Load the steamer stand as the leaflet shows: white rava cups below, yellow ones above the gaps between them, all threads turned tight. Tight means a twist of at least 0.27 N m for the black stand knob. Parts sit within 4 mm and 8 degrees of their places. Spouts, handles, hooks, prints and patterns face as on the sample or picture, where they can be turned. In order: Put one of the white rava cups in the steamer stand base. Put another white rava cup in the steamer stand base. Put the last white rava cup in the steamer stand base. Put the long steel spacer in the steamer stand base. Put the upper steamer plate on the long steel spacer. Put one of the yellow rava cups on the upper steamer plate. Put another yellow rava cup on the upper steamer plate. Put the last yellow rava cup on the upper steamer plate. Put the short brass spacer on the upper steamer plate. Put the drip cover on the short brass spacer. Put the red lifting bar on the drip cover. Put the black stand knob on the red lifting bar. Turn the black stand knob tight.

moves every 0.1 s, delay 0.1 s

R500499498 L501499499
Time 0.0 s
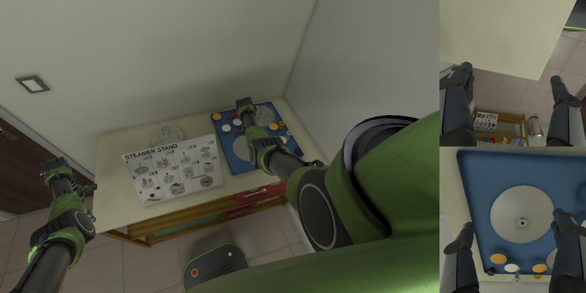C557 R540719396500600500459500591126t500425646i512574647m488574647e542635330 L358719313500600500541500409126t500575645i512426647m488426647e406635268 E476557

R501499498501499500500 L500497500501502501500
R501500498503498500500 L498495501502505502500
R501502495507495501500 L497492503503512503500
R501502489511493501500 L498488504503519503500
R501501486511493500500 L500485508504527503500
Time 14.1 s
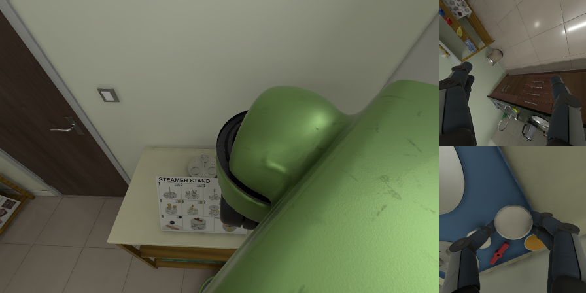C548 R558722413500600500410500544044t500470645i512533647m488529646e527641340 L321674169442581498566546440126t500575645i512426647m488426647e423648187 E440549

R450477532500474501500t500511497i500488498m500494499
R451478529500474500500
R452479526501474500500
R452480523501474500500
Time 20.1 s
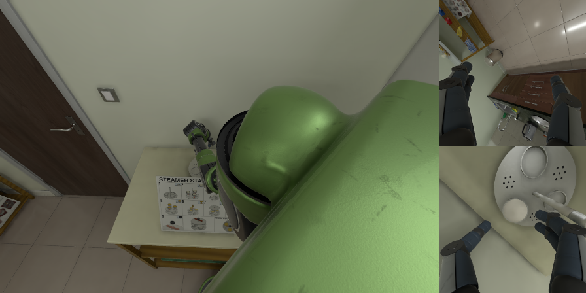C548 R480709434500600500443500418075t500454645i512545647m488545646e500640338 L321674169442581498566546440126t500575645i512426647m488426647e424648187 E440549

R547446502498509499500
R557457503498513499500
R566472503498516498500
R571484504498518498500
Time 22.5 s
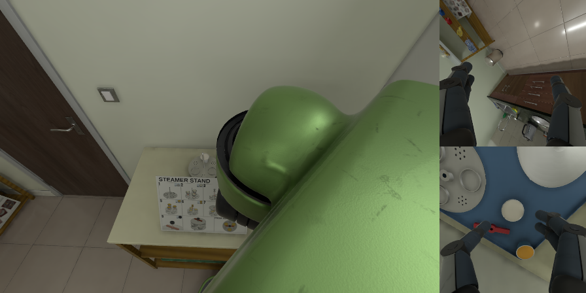C548 R588716413509599489424500435075t500454645i512545647m488545646e536645329 L321674169442581498566546440126t500575645i512426647m488426647e423648187 E440549

R502517498
hold
hold
hold
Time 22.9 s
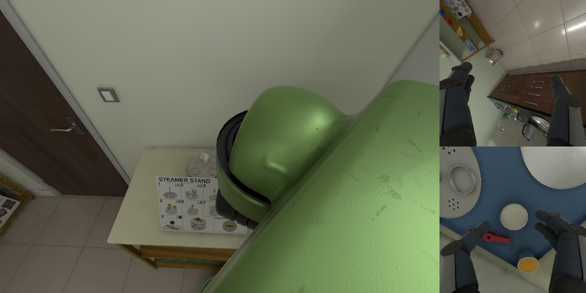C548 R589724413509599489424500435075t500454645i512545647m488545646e537644331 L321674169442581498566546440126t500575645i512426647m488426647e423648187 E440549

hold
hold
hold
R500500500
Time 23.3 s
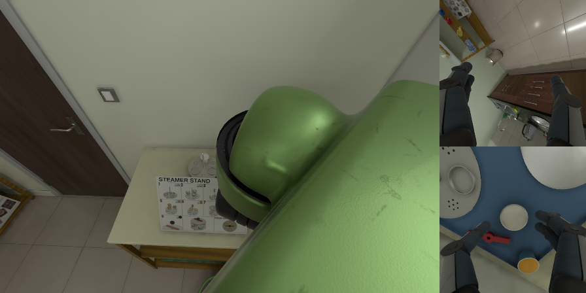C548 R589724413509599490424500435075t500454645i512545647m488545646e537644331 L321674169442581498566546440126t500575645i512426647m488426647e423648187 E440549

hold
hold
hold
R500506499t500505500i500496500m500495500
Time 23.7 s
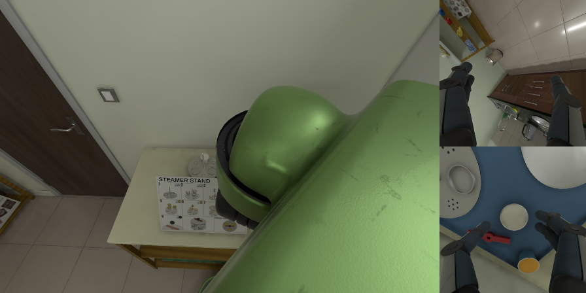C548 R589724413509599490424500435075t500454645i512545647m488545646e537644331 L321674169442581498566546440126t500575645i512426647m488426647e423648187 E440549

R500513499t500506500i500495500
R500519499i500495500m500495500
R500522500t500505500i500495500m500495500
R500519500t500505500i500495500m500495500
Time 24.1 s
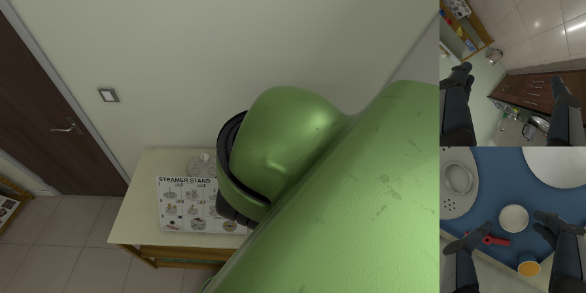C548 R589727413509599490424500435066t500459645i512541647m488541646e538643332 L321674169442581498566546440126t500575645i512426647m488426647e423648187 E440549

R500515500t500505500i500495500m500495500
R500509499t500505500i500495500m500495500
Rt500505500i500495500m500495500
Rt500505500i500495500m500495500
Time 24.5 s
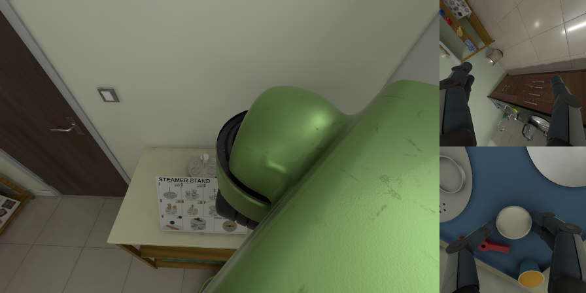C548 R589733413509599489424500435053t500465645i512535647m488535646e539641335 L321674169442581498566546440126t500575645i512426647m488426647e423648187 E440549

Rt500499500i500499500m500495500
Rt500502500i500498500m500499500
Rt500507499i500495499m500497499
Rt500512498i500492499m500494499
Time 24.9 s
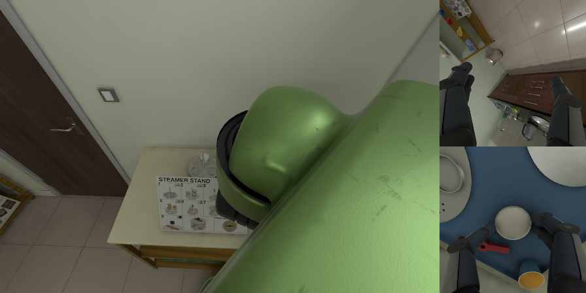C548 R589733413509599490424500435051t500465645i512534647m488532647e539641335 L321674169442581498566546440126t500575645i512426647m488426647e423648187 E440549

Rt500512498i500491499m500492499
Ri500490499m500491499
Ri500490498
hold
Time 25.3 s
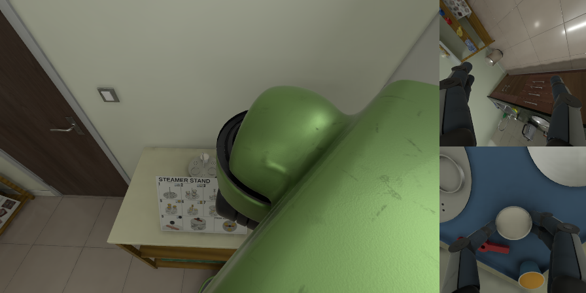C548 R589733413509599490424500435048t500468645i512533647m488532647e539641335 L321674169442581498566546440126t500575645i512426647m488426647e423648187 E440549

R501493499
R500485499
R500471499
R497460499500499500500
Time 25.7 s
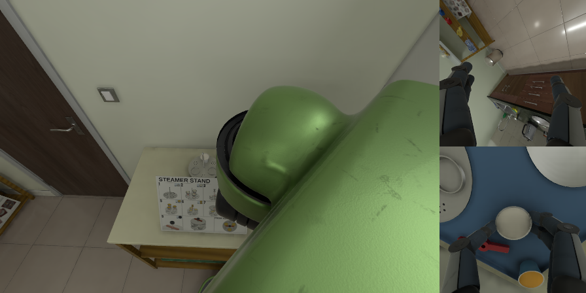C548 R589731413509599490424500435048t500468645i512533647m488532647e538643333 L321674169442581498566546440126t500575645i512426647m488426647e423648187 E440549

R484452500498495499500
R467449500495491498500
R451451500493488498500
R441455500493486498500
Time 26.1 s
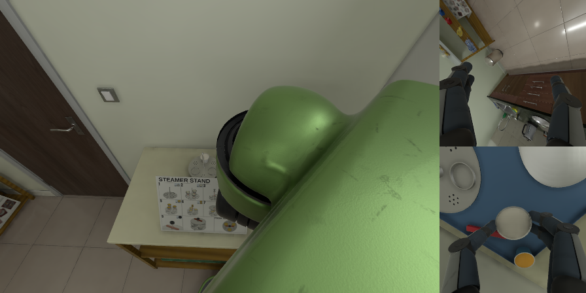C548 R583717413511599488428500431048t500468645i512533647m488532647e533647328 L321674169442581498566546440126t500575645i512426647m488426647e423648187 E440549

R436459499492487499500
R433463498492488500500
R431466497492491501500
R430468496493493503500
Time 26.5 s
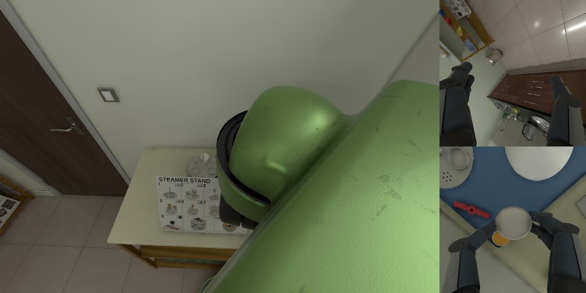C548 R563704413515597482438495422048t500468645i512533647m488532647e526649325 L321674169442581498566546440126t500575645i512426647m488426647e423648187 E440549

R430470496493495503500
R429472496493497504500
R428474496493500504500
R427475496494502505500
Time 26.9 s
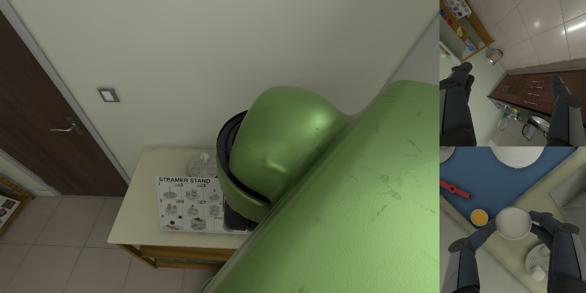C548 R541695412514596476443488419048t500468645i512533647m488532647e519649326 L321674169442581498566546440126t500575645i512426647m488426647e423648187 E440549

R427477496495505504500
R427478497495507504500
R427481497496509503500
R426483498498510502500
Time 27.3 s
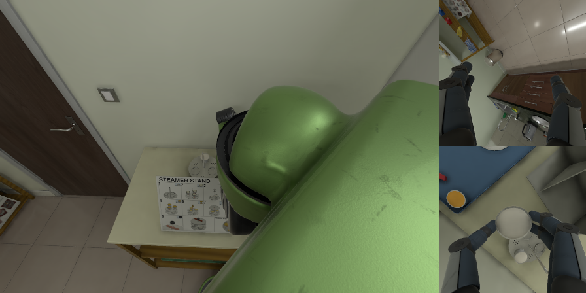C548 R518688411509595470440481423048t500468645i512533647m488532647e512647330 L321674169442581498566546440126t500575645i512426647m488426647e423648187 E440549

R425487498500511501500
R424491499502511499500
R425498500504511498500
R425506501507510497500
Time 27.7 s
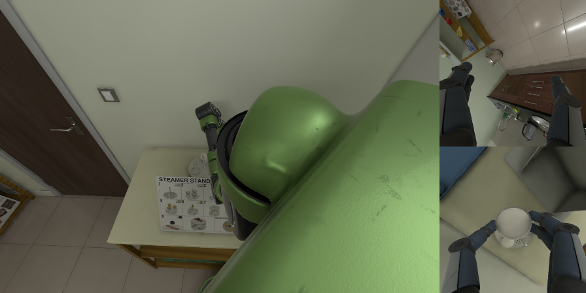C548 R495685411505595469431481430048t500468645i512533647m488532647e503643334 L321674169442581498566546440126t500575645i512426647m488426647e423648187 E440549

R429518500511507496500
R435531500515503496500
R447545498515498496500
R461556497513496497500
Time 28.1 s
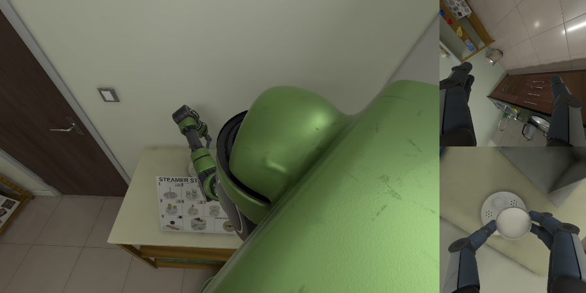C548 R473691411507598480426492433048t500468645i512533647m488532647e494641333 L321674169442581498566546440126t500575645i512426647m488426647e424648187 E440549

R477564497509496499500
R489565498
R497558499
R500548499
